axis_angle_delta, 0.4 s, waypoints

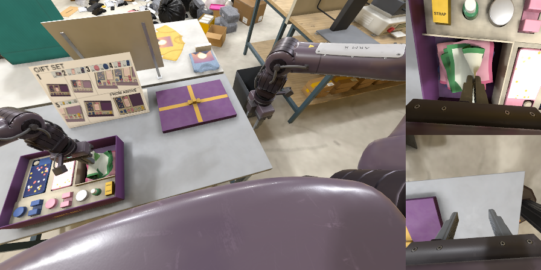R 432 -311 160, 0 0 -100, -100 -2 0, 59. L 446 384 82, 0 0 -100, -2 100 0, 3. Base. Head -14 60. Camera 120 -16 687, 48 -12 -87, -24 -97 0

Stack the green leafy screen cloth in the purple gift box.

right position: 0.0 0.0 0.0; rotation: 1.00 0.01 -0.04 0.1
left position: 0.0 1.2 -2.0; rotation: 0.70 -0.60 -0.40 0.1; gripper: 0.0
base: 0.0 0.0 0.0
